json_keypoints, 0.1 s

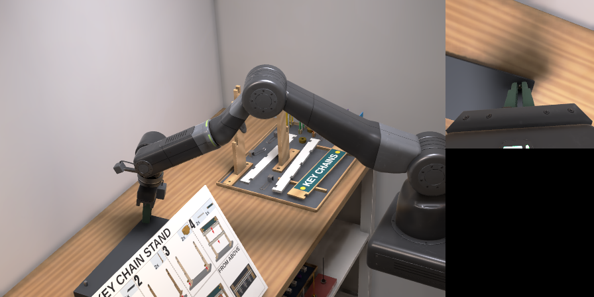R 764 241 35, 18 10 -98, 43 -90 -1, 9. Base. Camera -241 1352 1107, 47 -72 -51, -86 -51 -8
{"arm": {"points": [742.5, 229.5, 152.4, 758.2, 254.4, 35.2, 770.6, 228.2, 34.8]}, "base": [0.0, 0.0, 0.000]}

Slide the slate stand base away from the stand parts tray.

{"arm": {"points": [754.7, 196.4, 152.3, 773.2, 215.3, 34.8, 781.4, 197.1, 34.9]}}
